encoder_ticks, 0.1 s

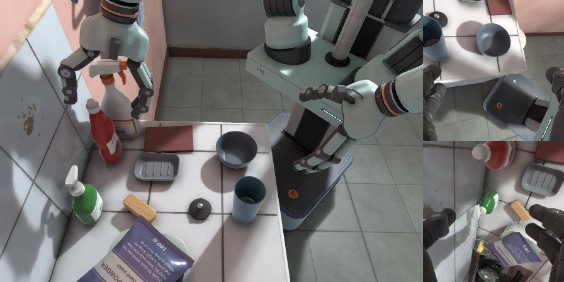R joints -12 43 13 56 -66 86 -144, 782 -147 1101, 36 -8 -93, -75 56 -34, 103, tips 0 -66 177, 15 60 178, -15 60 178. L joints 0 5 -2 119 3 59 14, 481 159 1030, 12 -55 -82, -74 -60 30, 150, tips 0 87 177, 15 -85 179, -15 -85 179. Torso joints 441. Camera 931 296 1523, -44 -42 -79, -72 70 3
1915,2532,2196,2689,1302,3030,410,103,0,-66,177,15,60,178,-15,60,178,2044,2106,2024,3405,2079,2719,2206,150,0,87,177,15,-85,179,-15,-85,179,441

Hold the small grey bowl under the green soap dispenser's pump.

1935,2546,2222,2716,1301,2924,361,91,0,-56,177,15,53,178,-15,53,178,2091,2162,2040,3450,2240,2660,1965,150,0,87,177,15,-85,178,-15,-85,178,441
